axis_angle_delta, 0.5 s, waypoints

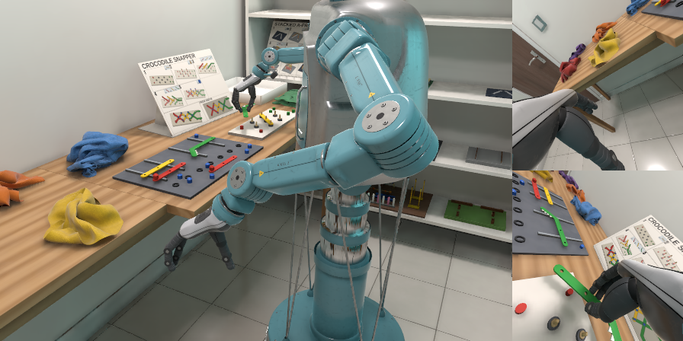R 345 -534 84, 0 1 -100, 99 16 0, 14, tips 16 32 124, 24 61 125, 6 61 125. L 348 400 28, 0 0 -100, -100 0 0, 96, tips 15 12 123, 21 -106 124, 4 -106 125. Base. Camera 185 1133 569, 6 -91 -41, -100 -7 0

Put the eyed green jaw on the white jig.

right position: -8.6 -12.0 -0.6; rotation: -0.04 0.05 1.00 9.3; gripper: 0.1; thumb: 0.0 0.8 -0.2; index: -0.1 -0.4 -0.1; middle: 0.0 -0.3 -0.1
left position: 0.0 0.0 0.0; rotation: 0.88 0.45 -0.16 0.1
base: 0.0 0.0 0.0
